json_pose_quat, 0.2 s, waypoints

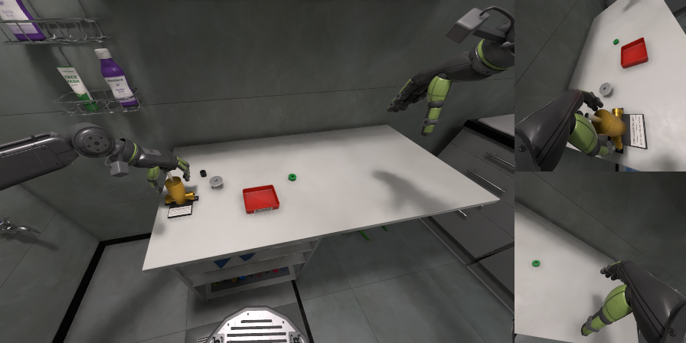R 474 -364 307, 0 0 -100, 100 0 0, 96, tips 15 -12 123, 21 106 124, 4 106 125, -13 107 122, -28 104 102. L 476 256 94, 0 1 -100, -65 76 1, 69, tips 15 -5 124, 24 -88 125, 7 -89 125, -10 -40 66, -21 -39 60. Camera 104 -2 493, 72 -1 -69, -2 -100 0
{"right": {"position": [0.474, -0.364, 0.307], "rotation": [0.001, -0.707, -0.707, 0.001], "gripper": 0.096, "thumb": [0.015, -0.012, 0.123], "index": [0.021, 0.106, 0.124], "middle": [0.004, 0.106, 0.125], "ring": [-0.013, 0.107, 0.122], "little": [-0.028, 0.104, 0.102]}, "left": {"position": [0.476, 0.256, 0.094], "rotation": [0.001, 0.349, -0.937, -0.006], "gripper": 0.069, "thumb": [0.015, -0.005, 0.124], "index": [0.024, -0.088, 0.125], "middle": [0.007, -0.089, 0.125], "ring": [-0.010, -0.040, 0.066], "little": [-0.021, -0.039, 0.060]}}

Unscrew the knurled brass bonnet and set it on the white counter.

{"left": {"position": [0.477, 0.255, 0.094], "rotation": [0.000, 0.163, -0.987, -0.005], "thumb": [0.016, -0.005, 0.124], "index": [0.024, -0.089, 0.126], "ring": [-0.010, -0.040, 0.065], "little": [-0.021, -0.039, 0.059]}}
